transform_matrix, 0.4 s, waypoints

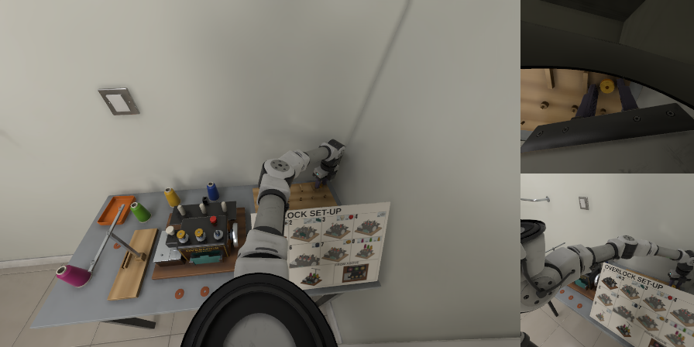R 832 -310 29, 2 0 -100, 49 -87 1, 35. Base. Camera 250 -1 717, 69 -1 -72, -1 -100 0
matrix: 0.870 0.492 0.016 0.832 0.492 -0.870 0.002 -0.310 0.015 0.006 -1.000 0.029; gripper: 0.035
base: 0.000 0.000 0.000

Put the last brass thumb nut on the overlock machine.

matrix: 0.871 0.492 0.013 0.832 0.492 -0.871 0.005 -0.310 0.014 0.002 -1.000 0.028; gripper: 0.000
